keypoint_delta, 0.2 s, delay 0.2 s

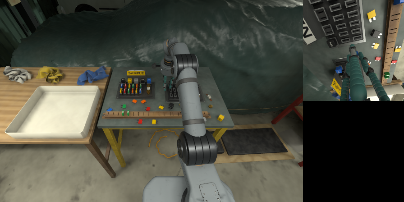R 101 660 708, 0 100 8, 50 7 -86, 34. Base. Head 0 49. Camera 755, 0 75 66, 100 0 0

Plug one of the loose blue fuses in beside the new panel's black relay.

R545510523505501496496501511 B500500500
